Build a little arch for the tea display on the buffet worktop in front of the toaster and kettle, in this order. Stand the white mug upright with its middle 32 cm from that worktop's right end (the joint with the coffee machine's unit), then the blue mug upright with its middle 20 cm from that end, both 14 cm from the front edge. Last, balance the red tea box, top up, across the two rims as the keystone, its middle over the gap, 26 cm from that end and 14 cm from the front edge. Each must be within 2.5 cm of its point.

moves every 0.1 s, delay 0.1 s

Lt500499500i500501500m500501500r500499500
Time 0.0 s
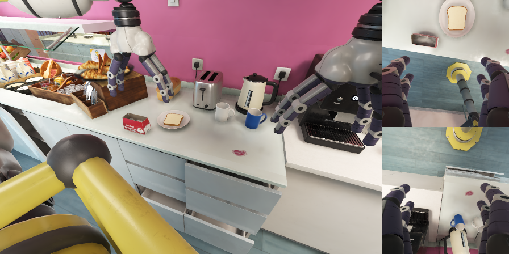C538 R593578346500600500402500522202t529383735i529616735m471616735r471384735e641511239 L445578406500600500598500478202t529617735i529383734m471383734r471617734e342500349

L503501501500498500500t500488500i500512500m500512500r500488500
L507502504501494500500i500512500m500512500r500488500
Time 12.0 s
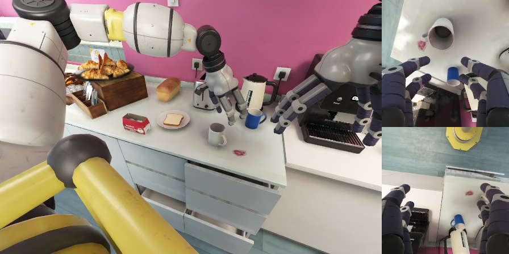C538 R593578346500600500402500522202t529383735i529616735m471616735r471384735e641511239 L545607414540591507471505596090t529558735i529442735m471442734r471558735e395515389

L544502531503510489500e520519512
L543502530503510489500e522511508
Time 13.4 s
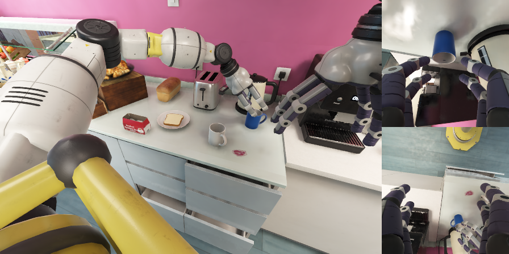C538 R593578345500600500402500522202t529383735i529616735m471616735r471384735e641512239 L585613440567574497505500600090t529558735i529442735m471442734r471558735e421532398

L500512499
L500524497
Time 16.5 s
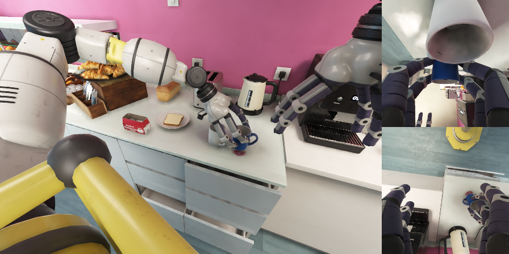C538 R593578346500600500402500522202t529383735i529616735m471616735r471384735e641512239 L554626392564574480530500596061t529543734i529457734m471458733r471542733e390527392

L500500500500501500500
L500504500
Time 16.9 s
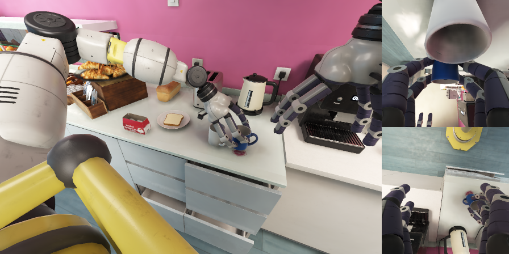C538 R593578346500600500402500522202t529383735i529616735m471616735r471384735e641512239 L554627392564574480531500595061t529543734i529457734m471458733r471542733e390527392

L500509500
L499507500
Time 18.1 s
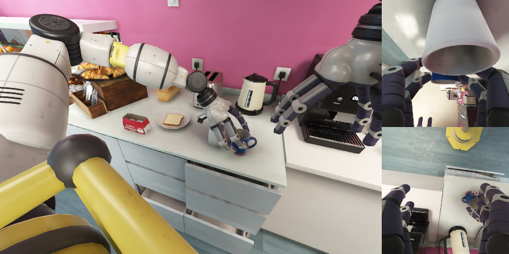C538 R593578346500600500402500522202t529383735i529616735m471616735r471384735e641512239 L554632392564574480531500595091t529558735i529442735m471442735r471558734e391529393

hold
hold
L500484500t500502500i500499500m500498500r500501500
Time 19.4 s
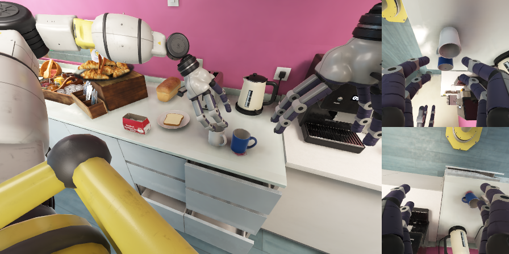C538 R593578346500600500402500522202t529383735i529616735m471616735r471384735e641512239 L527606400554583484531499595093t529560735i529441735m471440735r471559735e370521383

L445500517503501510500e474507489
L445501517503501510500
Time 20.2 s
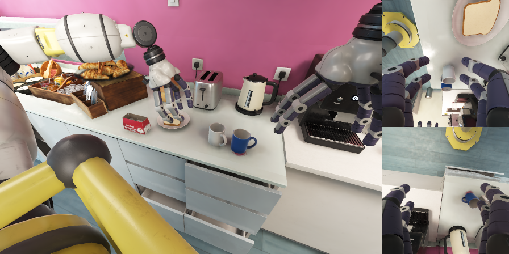C538 R593578345500600500402500522202t529383735i529616735m471616735r471384735e641511239 L478606414534594490533498594093t529560735i529441735m471440735r471559735e343536372

L445500516503500511500
L445500516503500511500
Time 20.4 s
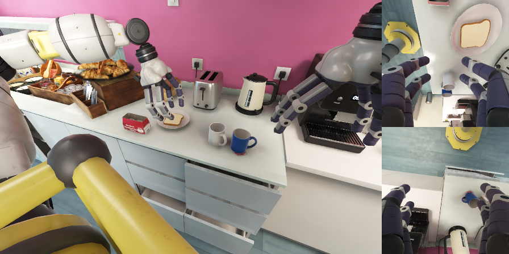C538 R593578346500600500402500522202t529383735i529616735m471616735r471384735e641511239 L466606417529596492533498594093t529560735i529441735m471440735r471559735e339540370

L445500517502501511500
L444501517502501511500e488521495
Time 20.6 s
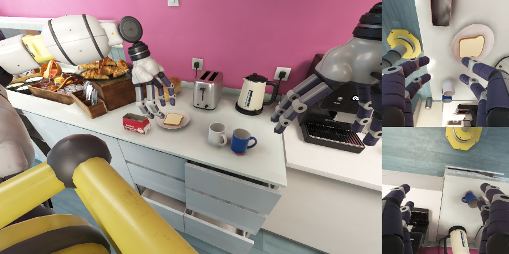C538 R593578346500600500402500522202t529383735i529616735m471616735r471384735e641511239 L458606420524597493533498594093t529560735i529441735m471440735r471559735e337543369

L445500517503501511500
L444501517503500511500
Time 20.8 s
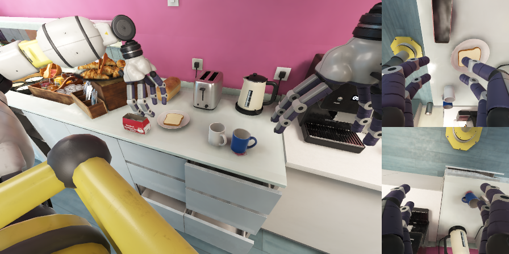C538 R593578346500600500402500522202t529383735i529616735m471616735r471384735e641512239 L446606423519598494534499594093t529560735i529441735m471440735r471559735e334549367

L446504516502500511500
L451514515502501511500
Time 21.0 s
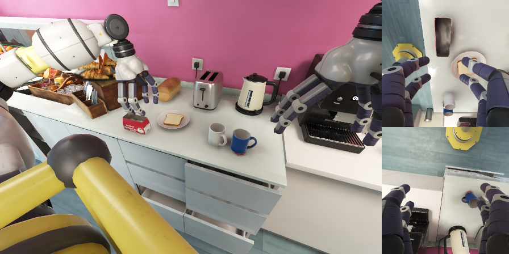C538 R593578346500600500402500522202t529383735i529616735m471616735r471384735e641512239 L435606427514599497534498594093t529560735i529441735m471440735r471559735e331556366

L459524512503501511500
L475531507502500509500
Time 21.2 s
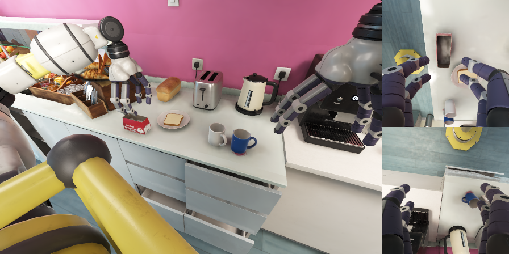C538 R593578346500600500402500522202t529383735i529616735m471616735r471384735e641512239 L425609430508600498535499594093t529560735i529441735m471440735r471559735e329562365

L488531503502500508500
L497520501
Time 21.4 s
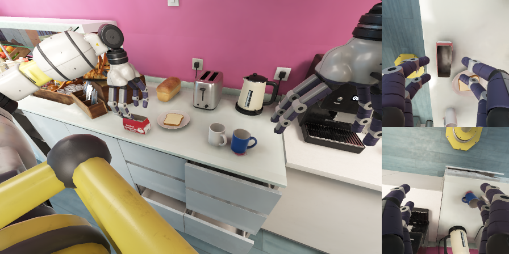C538 R593578346500600500402500522202t529383735i529616735m471616735r471384735e641511239 L420617431503600499535500594093t529560735i529441735m471440735r471559735e328569364

hold
hold
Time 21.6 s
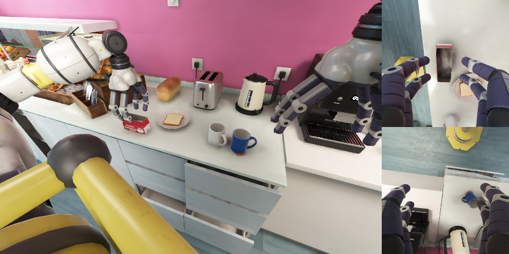C538 R593578346500600500402500522202t529383735i529616735m471616735r471384735e641511239 L420619431501600500535500594093t529560735i529441735m471440735r471559735e328568364

hold
hold
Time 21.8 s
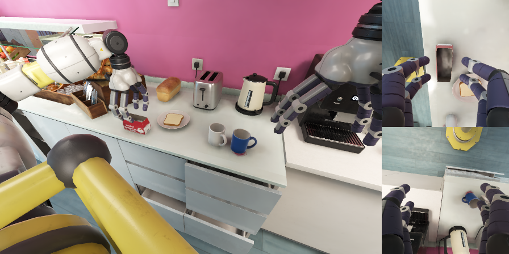C538 R593578346500600500402500522202t529383735i529616735m471616735r471384735e641512239 L420619431500600500535500594093t529560735i529441735m471440735r471559735e328568364

hold
L500510498
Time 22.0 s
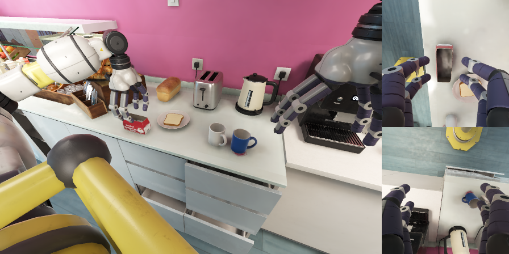C538 R593578345500600500402500522202t529383735i529616735m471616735r471384735e641511239 L419619431500600500535500594093t529560735i529441735m471440735r471559735e328568364

L500520497
L499529498
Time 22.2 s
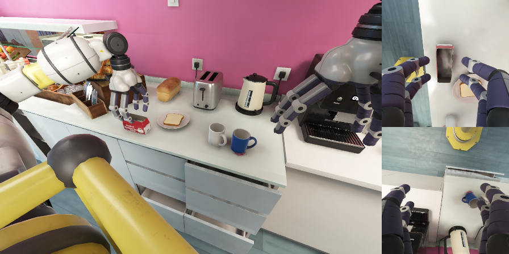C538 R593578346500600500402500522202t529383735i529616735m471616735r471384735e641512239 L419623431500600500535500594093t529560735i529441735m471440735r471559735e328571364

L500529500t500494500i500506500m500506500r500494500
L500526500t500488500i500512500m500512500r500488500
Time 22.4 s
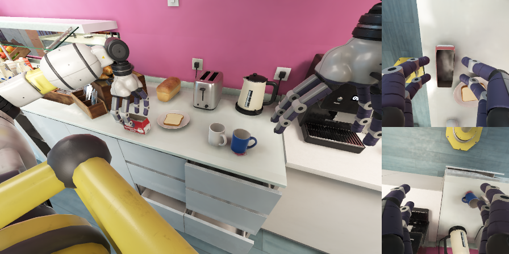C538 R593578346500600500402500522202t529383735i529616735m471616735r471384735e641511239 L419629430500600500535500594091t529559735i529442735m471441735r471558735e327575363

L500520499t500488500i500512500m500512500r500488500
L500512499t500488500i500512500m500512500r500488500
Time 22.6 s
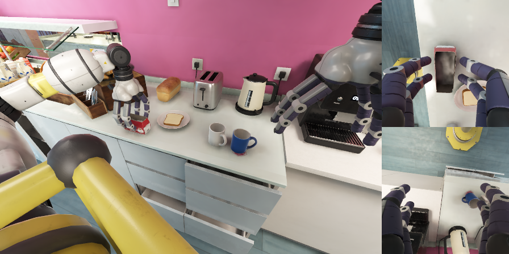C538 R593578346500600500402500522202t529383735i529616735m471616735r471384735e641511239 L419633430500600500535500594077t529551735i529449735m471448735r471552735e327576363

L500504500t500487500i500513500m500512500r500488500
Lt500498500i500502500m500502500r500498500
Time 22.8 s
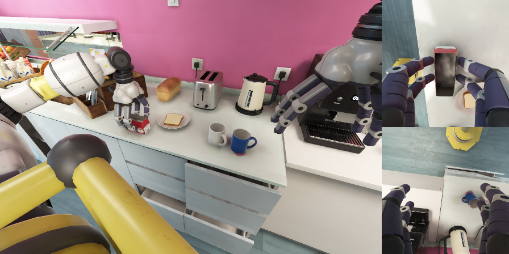C538 R593578345500600500402500522202t529383735i529616735m471616735r471384735e641511239 L419635430500600500535500594064t529544735i529455735m471454735r471545735e327578363

Lt500498498i500504498m500504498r500497498
Lt500495497i500509496m500508497r500493497
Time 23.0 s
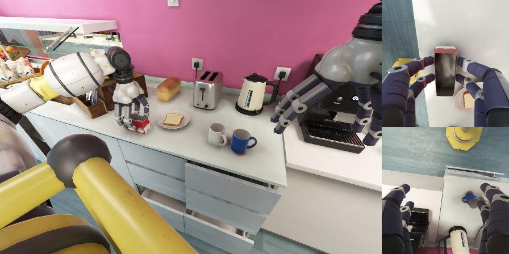C538 R593578346500600500402500522202t529383735i529616735m471616735r471384735e641511239 L419635430500600500535500594063t529544735i529455736m471455735r471544735e327578363

Lt500493498i500511497m500510497r500490497
Li500509498r500491498
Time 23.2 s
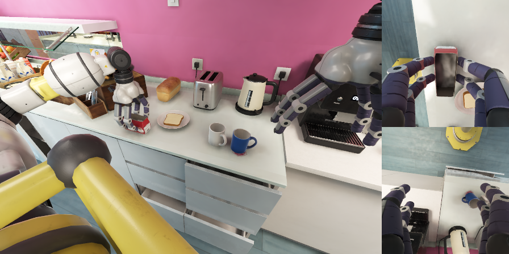C538 R593578346500600500402500522202t529383735i529616735m471616735r471384735e641511239 L419635430500600500535500594061t529544734i529457734m471457734r471543734e327578363

hold
hold
L500499500
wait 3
L501489500
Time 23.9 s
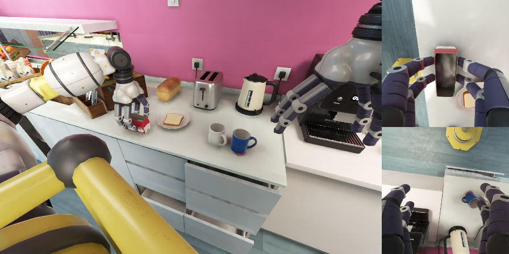C538 R593578346500600500402500522202t529383735i529616735m471616735r471384735e641511239 L419635430500600500535500594061t529543734i529457734m471457734r471543734e327578363

L502479499
L508468498
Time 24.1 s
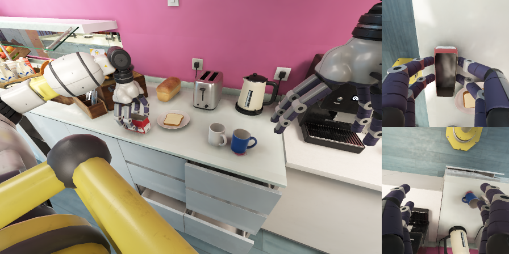C538 R593578345500600500402500522202t529383735i529616735m471616735r471384735e641511239 L419634430500600500535500594061t529543734i529457734m471457734r471543734e327578363

L517464495
L530466492e513440510
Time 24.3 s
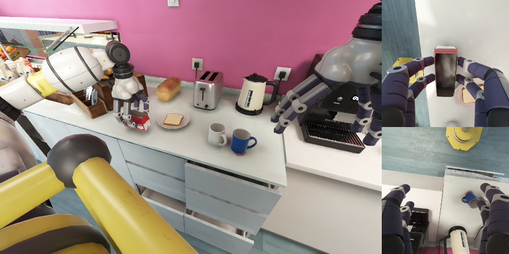C538 R593578346500600500402500522202t529383735i529616735m471616735r471384735e641511239 L421627430501600500535500594061t529543734i529457734m471457734r471543734e328573364

L541471489e519435511
L548477486e524436511
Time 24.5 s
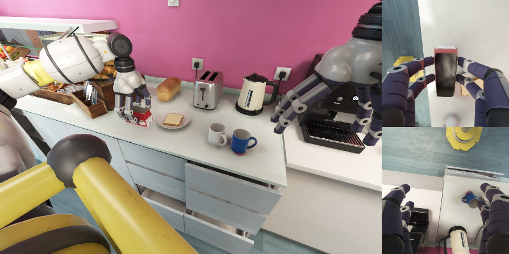C538 R593578346500600500402500522202t529383735i529616735m471616735r471384735e641511239 L429619428500600500535500594061t529543734i529457734m471457734r471543734e332553367

L550482486e529442511
L551485485e531449510
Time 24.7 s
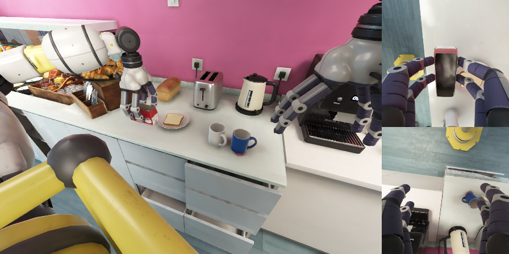C538 R593578346500600500402500522202t529383735i529616735m471616735r471384735e641512239 L436615426499600500535500594061t529543734i529457734m471457734r471543734e335546368

L551486486e532457510
L552485486e535460509
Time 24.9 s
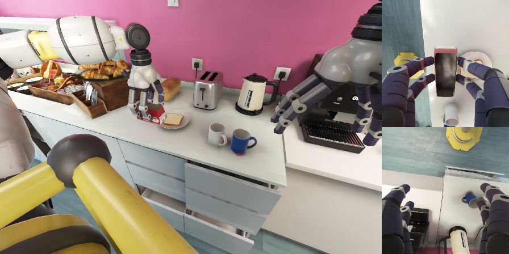C538 R593578346500600500402500522202t529383735i529616735m471616735r471384735e641511239 L446612423498600500535501594061t529543734i529457734m471457734r471543734e342534371

L552485486e536463508
L551486485e537468508
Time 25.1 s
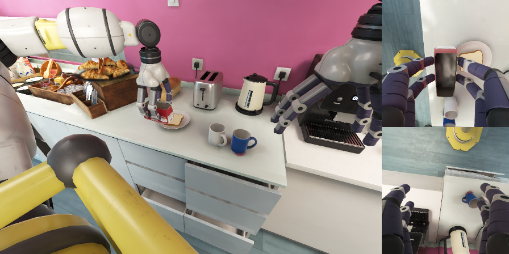C538 R593578346500600500402500522202t529383735i529616735m471616735r471384735e641511239 L457609420498600500535501594061t529543734i529457734m471457734r471543734e351524373

L552487486e538471508
L551489486e540474507
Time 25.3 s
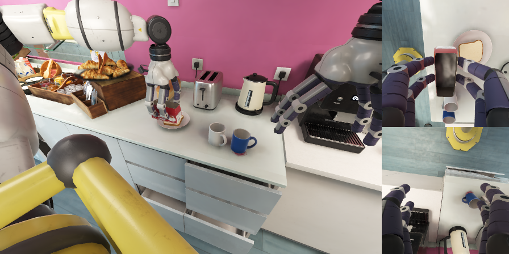C538 R593578346500600500402500522202t529383735i529616735m471616735r471384735e641511239 L468606417498600500535500594061t529543734i529457734m471457734r471543734e360516374

L553490486e542475506
L554492485e543478506
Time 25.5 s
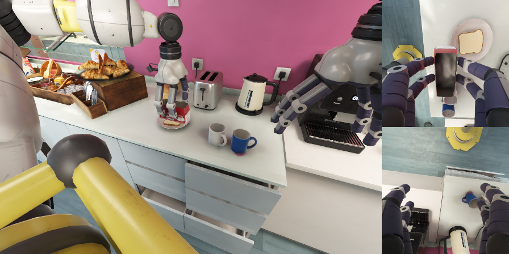C538 R593578346500600500402500522202t529383735i529616735m471616735r471384735e641511239 L481603413498600500535501594061t529543734i529457734m471457734r471543734e374507377

L554494485e545480505
L553496485e544484504
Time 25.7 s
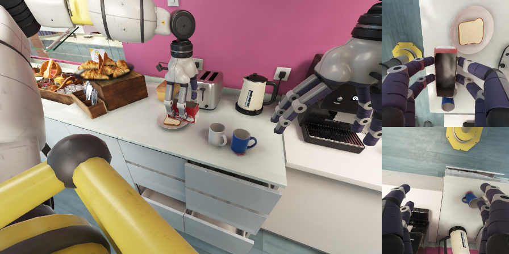C538 R593578346500600500402500522202t529383735i529616735m471616735r471384735e641511239 L490602411498600500535501594061t529543734i529457734m471457734r471543734e379504377

L553497485e545486504
L554498486500501498500e546488503
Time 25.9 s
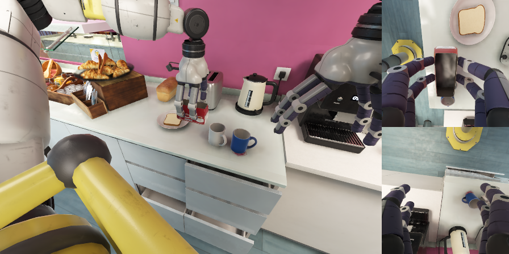C538 R593578346500600500402500522202t529383735i529616735m471616735r471384735e641511239 L500601408498600500535501594061t529543734i529457734m471457734r471543734e389500378

L554499486e544498508
L554500486e542507511
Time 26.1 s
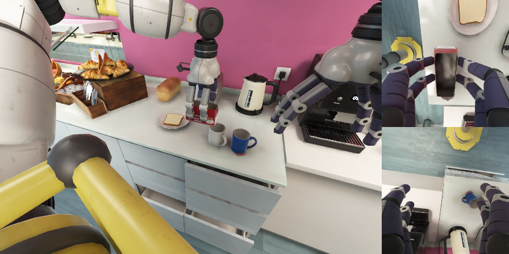C538 R593578346500600500402500522202t529383735i529616735m471616735r471384735e641511239 L512601405498600500535501594061t529543734i529457734m471457734r471543734e400497379

L553500486e542507509
L549502486e538512510
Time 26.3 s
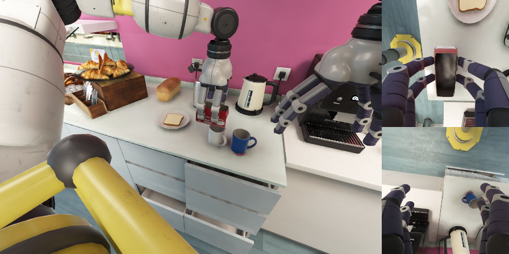C538 R593578346500600500402500522202t529383735i529616735m471616735r471384735e641511239 L523601401498600500536501593061t529543734i529457734m471457734r471543734e410498381

L546504487e536513509
L535509491e528510506
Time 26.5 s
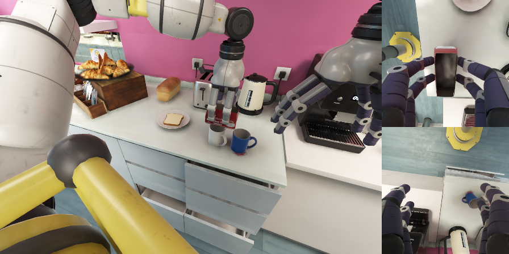C538 R593578346500600500402500522202t529383735i529616735m471616735r471384735e641511239 L535601398498600500536501593061t529543734i529457734m471457734r471543734e423501383

L524512495e517510506
L511508498e505509506
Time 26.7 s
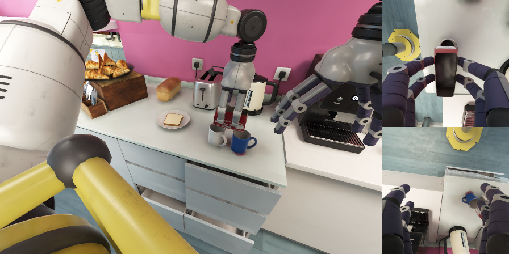C538 R593578345500600500402500522202t529383735i529616735m471616735r471384735e641511239 L541603396498600500536501593061t529543734i529457734m471457734r471543734e427501383

L503503500
hold
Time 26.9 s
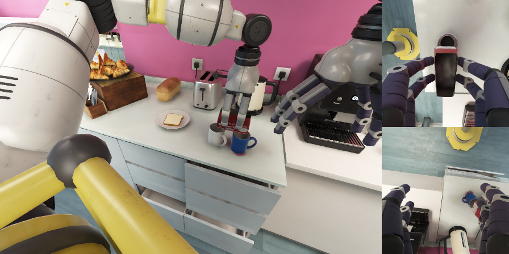C538 R593578346500600500402500522202t529383735i529616735m471616735r471384735e641512239 L544605395499600500536501593061t529543734i529457734m471457734r471543734e429503385

hold
hold
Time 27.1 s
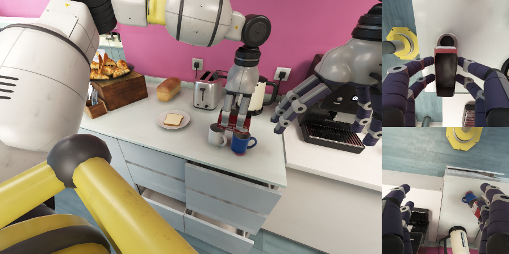C538 R593578345500600500402500522202t529383735i529616735m471616735r471384735e641512239 L544605395499600500536500593061t529543734i529457734m471457734r471543734e429504385

hold
hold
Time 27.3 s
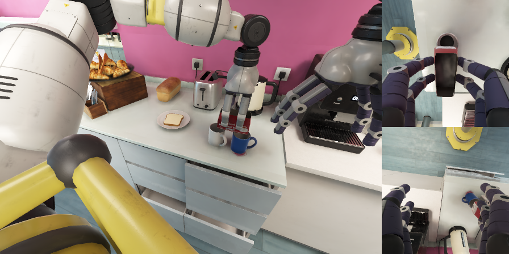C538 R593578345500600500402500522202t529383735i529616735m471616735r471384735e641512239 L544605396500600500536500593061t529543734i529457734m471457734r471543734e428504385

L500500501
hold
hold
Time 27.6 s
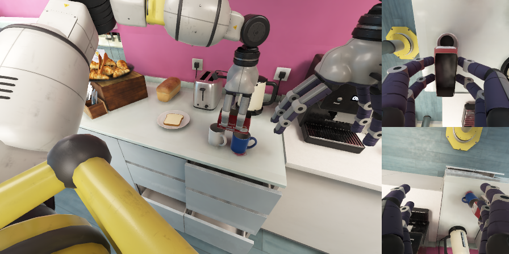C538 R593578346500600500402500522202t529383735i529616735m471616735r471384735e641512239 L544605396500600500536500593061t529543734i529457734m471457734r471543734e428504385

hold
L500505500
